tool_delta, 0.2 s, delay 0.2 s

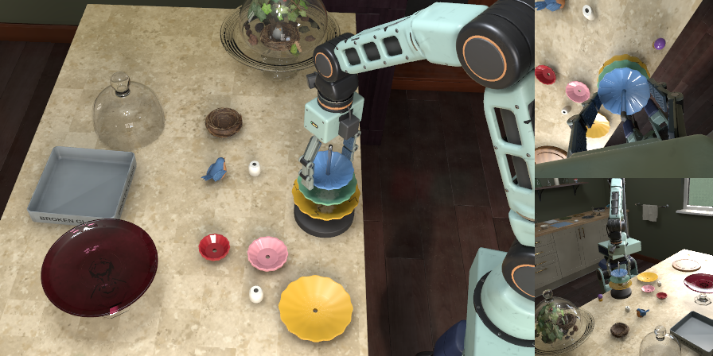R 117 993 862, 0 100 0, 77 0 64, 96. Base. Camera 1143, 0 77 64, 100 0 0

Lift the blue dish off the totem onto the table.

R500500454500500500495
